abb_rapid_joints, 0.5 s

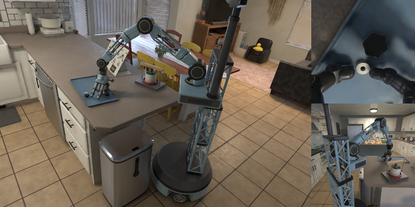R joints 4 53 4 88 0 38 -78, 817 -8 13, 2 5 -100, 24 97 5, 25, tips 0 -27 157, 30 118 163, 0 21 158, -30 120 161. Torso joints 628. Base. Camera 248 1515 923, 6 -85 -52, -99 -13 10
MoveAbsJ [4.2,52.7,3.9,87.6,-0.4,38.5,-77.5], vmax, fine, tool0;
g_MoveTo 25.1;
Set_thumb [0.0,-27.1,157.1];
Set_index [30.3,118.3,162.5];
Set_middle [0.0,21.2,158.4];
Set_ring [-30.3,120.5,160.8];
Set_torso [627.8];
Set_base [0.0,0.0,0.0];

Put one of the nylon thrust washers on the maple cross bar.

MoveAbsJ [4.2,52.7,3.9,87.8,-0.4,38.3,-77.5], vmax, fine, tool0;
g_MoveTo 23.1;
Set_thumb [0.0,-23.7,157.6];
Set_index [30.3,124.7,157.3];
Set_middle [0.0,20.7,159.8];
Set_ring [-30.3,125.0,157.1];
